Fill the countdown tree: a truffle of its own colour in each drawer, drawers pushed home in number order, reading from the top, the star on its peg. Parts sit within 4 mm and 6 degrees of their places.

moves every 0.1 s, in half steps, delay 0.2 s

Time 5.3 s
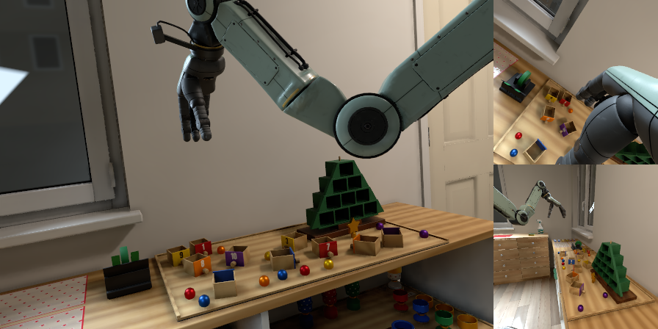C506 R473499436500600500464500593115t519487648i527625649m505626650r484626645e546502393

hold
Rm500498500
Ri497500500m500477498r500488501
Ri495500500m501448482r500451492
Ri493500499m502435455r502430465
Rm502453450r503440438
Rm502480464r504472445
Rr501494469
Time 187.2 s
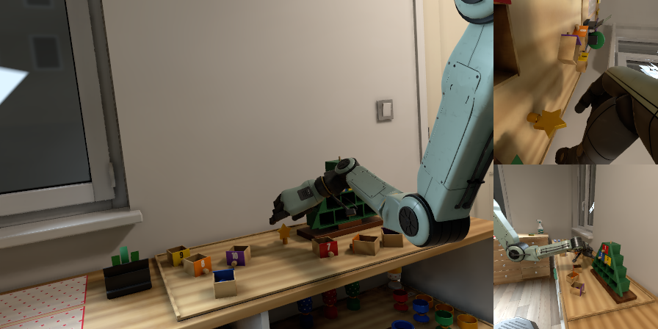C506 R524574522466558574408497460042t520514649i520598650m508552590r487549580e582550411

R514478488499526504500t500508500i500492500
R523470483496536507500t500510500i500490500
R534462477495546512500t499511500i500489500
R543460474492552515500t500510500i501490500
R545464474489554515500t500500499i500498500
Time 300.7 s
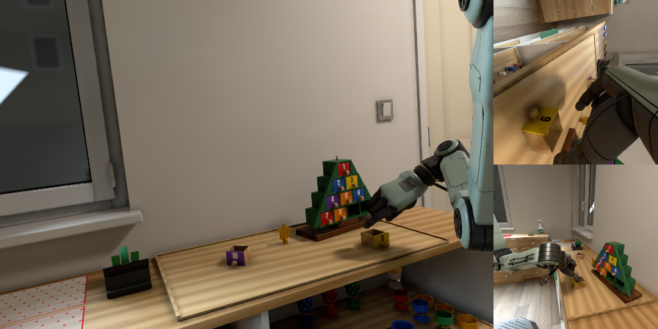C506 R590574495464571560414499450051t520508649i520604650m508552589r487548579e604552403

R499488499494512497500t500506500i500495500
R496486499491520495500t500509500i500492500
R496486499487530494500t500511500i500490500
R497486497483542495500t500510500i500490500
R497486497480548495500t500510500i500490500
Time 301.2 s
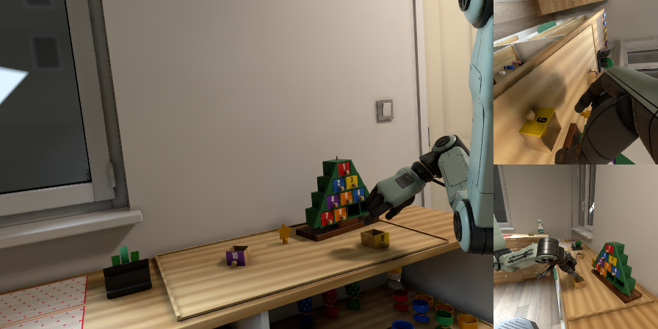C506 R590572495474575560408499461041t520515649i520598651m508552589r487548579e603553401

R497486497479548497500t500509500i500490500
R497488497477550498500t500509500
R499490499479550500500t500503500i500493500
R500492500479550502500t500504500
R501494499479550505500t500504499i501492499
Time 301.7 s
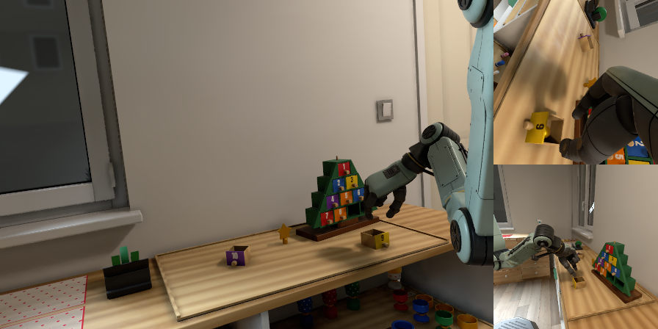C506 R591569494502587549400499506020t520529649i520584651m508552589r487548579e598555396

R501496499479550508500t500502500i500499500
R501496499479550511500i500501500
R503498500479550511500
R503500500481550512500
R504500498484550515500
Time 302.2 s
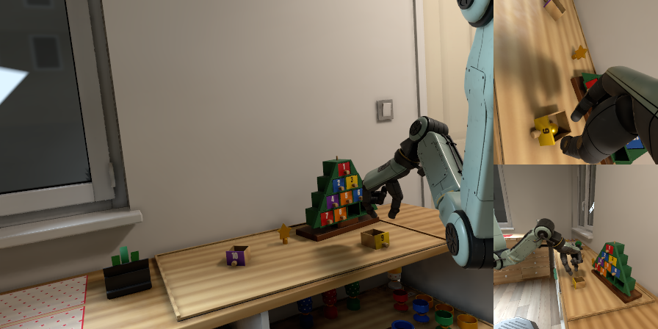C506 R592568493514596525415499552015t520532649i521580650m508552589r487548579e596556395

R506504500485550516500
R506506500487548515500
R504508498489542515500
R503510500492536515500
R503512500496524510500
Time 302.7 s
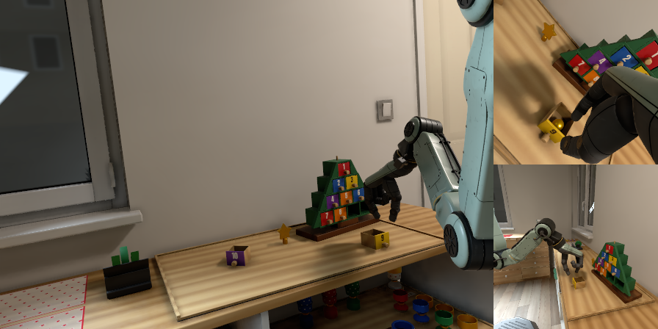C506 R593570492507600504448500585015t520532649i521580650m508552589r487548579e594556395

R501510499497514506500
R500506500
R500502500500502500500
hold
hold
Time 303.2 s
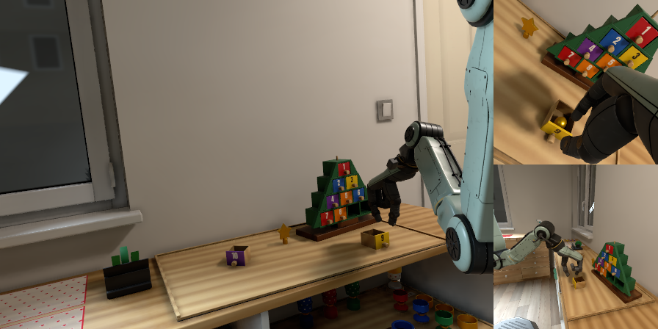C506 R593572492500600500463500593015t520532649i521580650m508552589r487548579e594557392

R501498501500492500500
R506498503500484500500
R512500508500474500500
R515502508500466500500
R515508508500464500500
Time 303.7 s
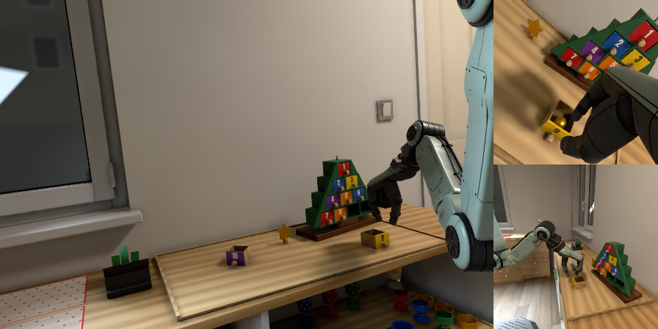C506 R594572492500600500455500589015t520532649i521580650m508552589r487548579e595556394

R513518506500470500500
R509532505500482500500
R504544501500492500500
R501540499
R500528497
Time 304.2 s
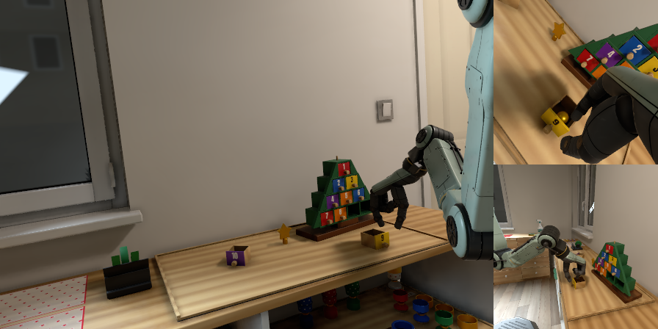C506 R597577494500600500434500575015t520532649i521580650m508552589r487548579e598554400

R500518500
R500516500
R500510500
hold
hold
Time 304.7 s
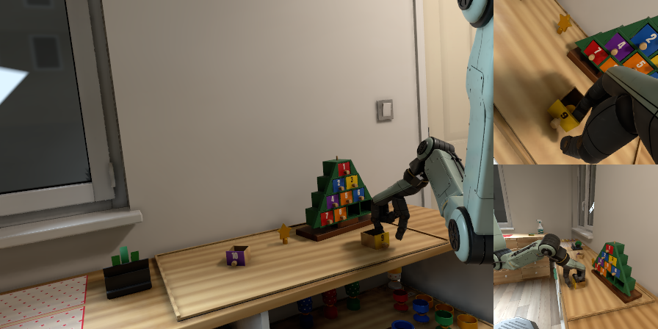C506 R597584494500600500434500575015t520532649i521580650m508552589r487548579e598555397

R497498500
R494500500
R493500502
R493500502
R494498500
R494500500
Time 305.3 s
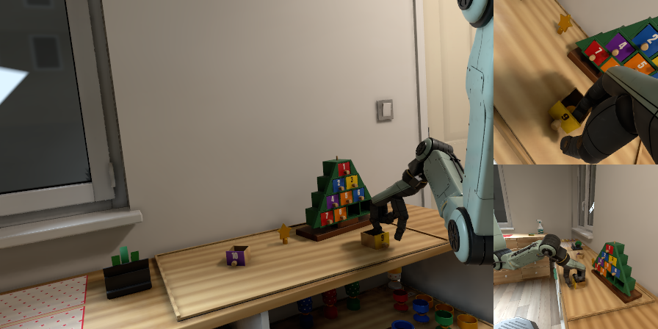C506 R596584494500600500434500575015t520532649i521580650m508552589r487548579e597555397

R497500500
hold
R500494500
R501486499
R501472499
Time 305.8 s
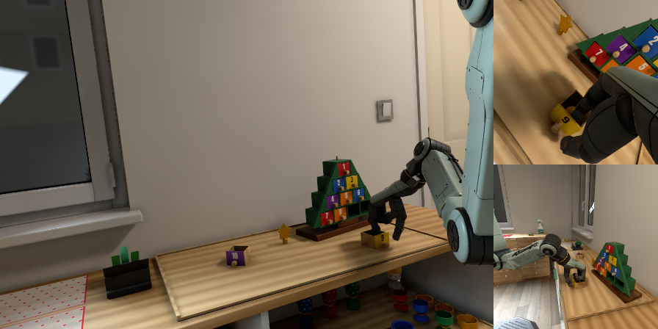C506 R595584494500600500434500575015t520532649i521580650m508552589r487548579e597555397

R501462501
R500458500
R500460500
R500472500
R500482500
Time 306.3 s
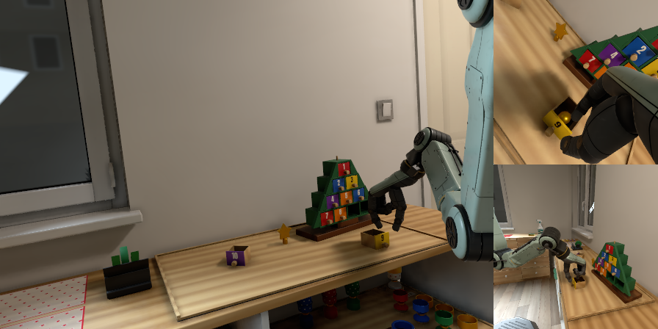C506 R595576494500600501434500575015t520532649i521580650m508552589r487548579e598554399

R500490500
hold
hold
hold
R499490499501498499500t500498500i499502500
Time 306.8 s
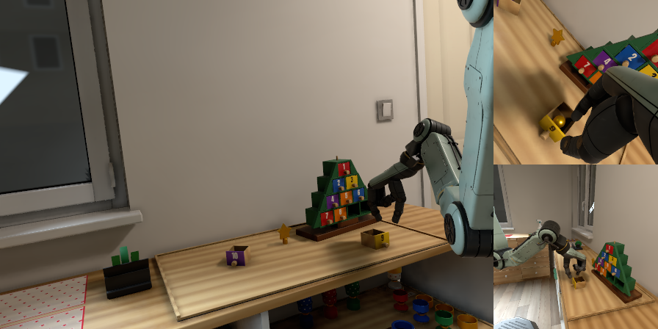C506 R595572494500600500434500575015t520532649i521580650m508552589r487548579e599554401

R499482499506494497500t500495500i499506500
R496480496515484495500t500491500i499509500
R491486492525476493500t500489500i499511500
R488492492533470490500t500489500i500511500
R488496492536464487500t500489500i500511500
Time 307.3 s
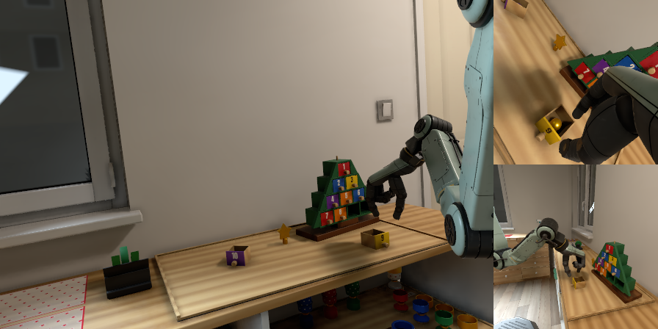C506 R595568494503600509427496569025t520525649i520587651m508552589r487548579e598554401

R490500493538460485500i500508499
R491504495538460485500
R494508495535458486500
R496508496532456486500
R497510497529454486500
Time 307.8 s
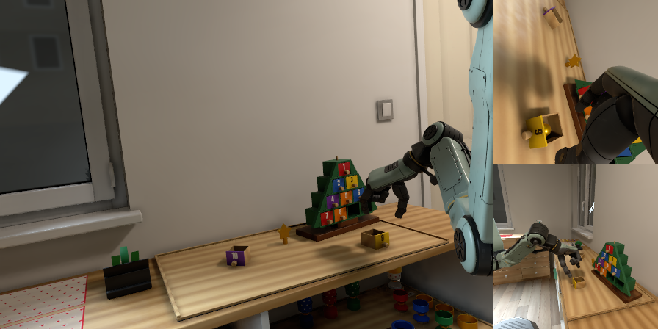C506 R592567494505590544407488535044t519513649i520600650m508552589r487548579e596557390

R500512497526452486500
R503514500524450489500
R504516501518450492500
R503518500511452494500
R503518500507458495500
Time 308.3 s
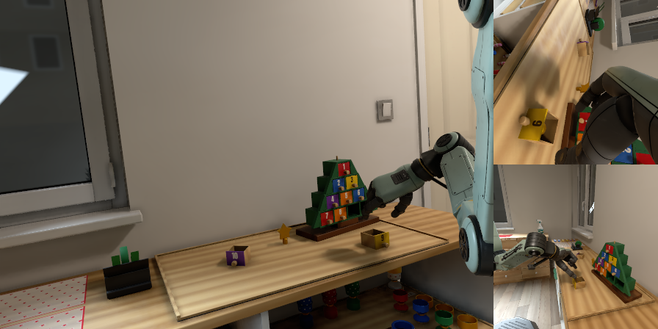C506 R591570494489575565401496488044t519513649i520601650m508552589r487548579e598557389

R501516501503472497500
R501512501500482500500
R500506500
R500502500500498500500
hold
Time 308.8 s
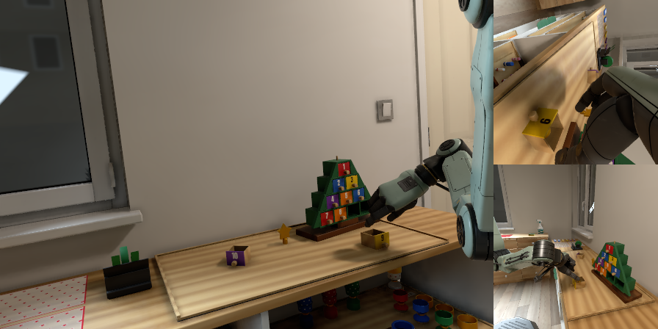C506 R591574494471572563409499459044t519513649i520601650m508552589r487548579e602554398

R500500500
R500502500
R500510500
R500520497
R500530497
R500538500499500499500
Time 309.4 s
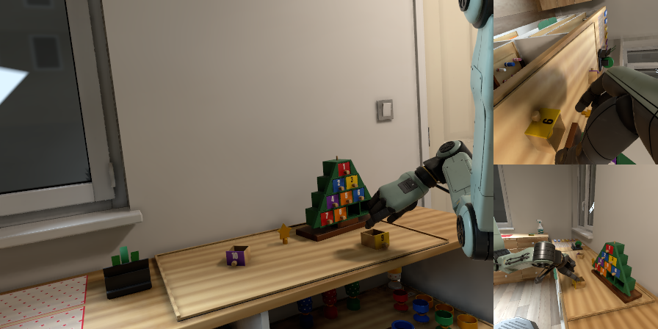C506 R591576494471572563409500459044t519513649i520601650m508552589r487548579e602554398

R500534500
R500526500
R500520500
R500516500
hold
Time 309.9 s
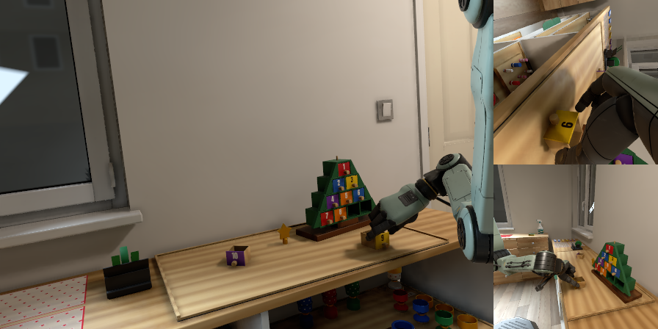C506 R591584494472572563409500459044t519513649i520601650m508552589r487548579e601555396

hold
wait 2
Rt500504499i500497500
Rt500507499i500494500
Rt500506500
Rt500505500i500495500
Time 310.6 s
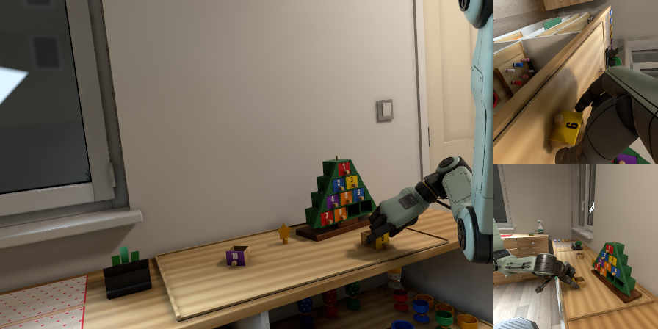C506 R591586494472572563409500459042t519515649i520599650m508552589r487548579e601555396

Rt500503500i500495500
Rt500503500
Rt500503500i500496500
Rt500505500i500495500
Rt501520497i502480497m500500497r500501497
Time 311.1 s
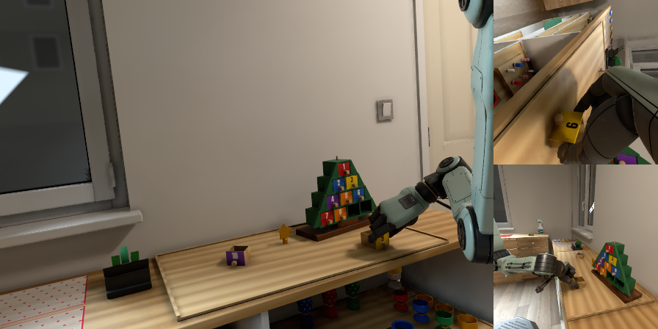C506 R591586494472572563409500459032t519521649i520592650m508552589r487548579e601555396

Rt503533491i505467491m500500496r500500496
Rt504538489i506463489
R500490500t504540488i506461488m500500496r500500497
R500480500503500500500t504539488m500500496r500500497
R503470508503498500500m500500496r500500497
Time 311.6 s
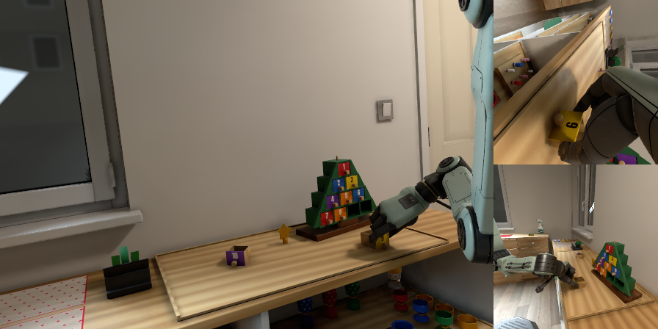C506 R591586494472572563409500459028t519524648i521590650m508552585r487548576e601555396

R510464522m500500496r500501497
R519466550500496500500m500500496r500501497
R525476574500494500500
R525482588500492500500m500501497r500501497
R524484589500492500500
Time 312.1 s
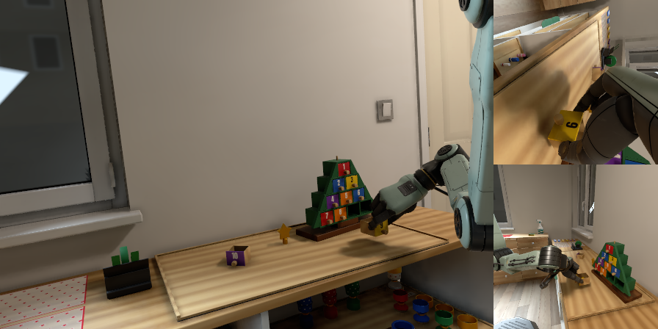C506 R594577502470572563410501457028t519524649i520590650m508552579r487549571e604552403

R518486578500494500500
R507490563m500501499r500502499
R496496545
R490500529
R491500513
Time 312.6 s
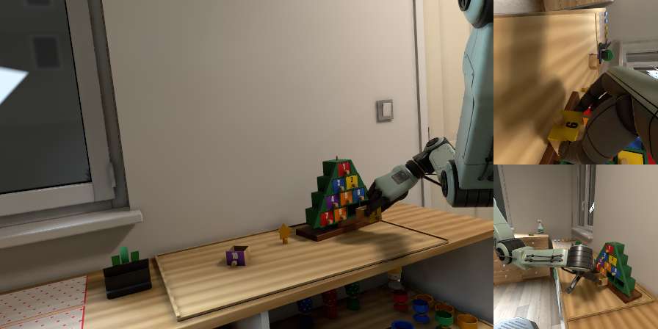C506 R598574523466572561412500452029t519524649i520590650m508554576r487551568e612538426

hold
hold
hold
hold
hold
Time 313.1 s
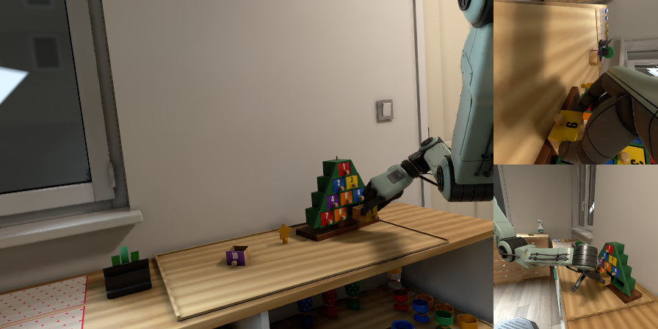C506 R596574526467572561412500452029t519524649i520590650m508554576r487552568e611535429

R498498509
R494498516
R490498520
R488500522
R490498520
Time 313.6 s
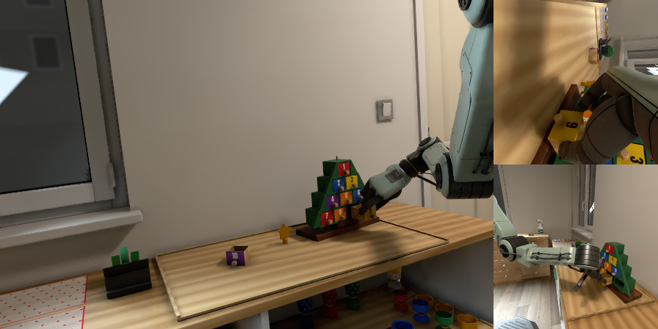C506 R596574528467572561412500452029t519524649i520590650m508554576r487552568e611534430

R492498515
R495498509500502500500
hold
R500500500500500500500
R501500499
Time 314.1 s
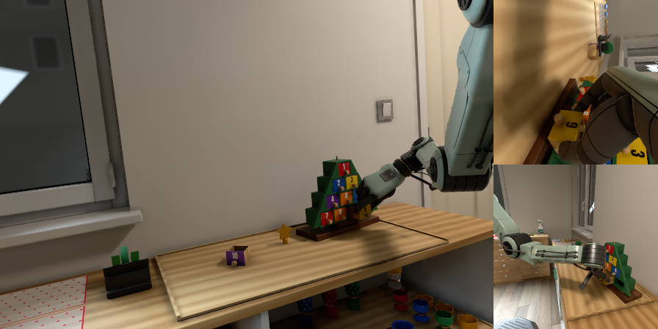C506 R593574533467572561412500453029t519524649i520590650m508554576r487552568e611531434

R500500500
R496500507
R492500515
R490500520
R488502522
